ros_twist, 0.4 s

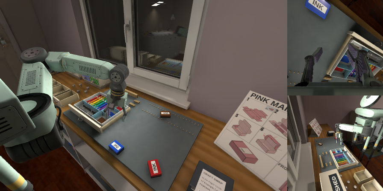R 528 31 107, -8 17 -98, -46 87 18, 75. Base. Camera 207 -396 563, 67 51 -54, 61 -79 0

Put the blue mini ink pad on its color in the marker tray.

twist: {linear: {x: -0.017, y: -0.226, z: -0.016}, angular: {x: -0.33, y: -0.09, z: -1.01}}
gripper: {position: 0.075}
cmd_vel: {linear: {x: 0.000, y: 0.000}, angular: {z: 0.000}}
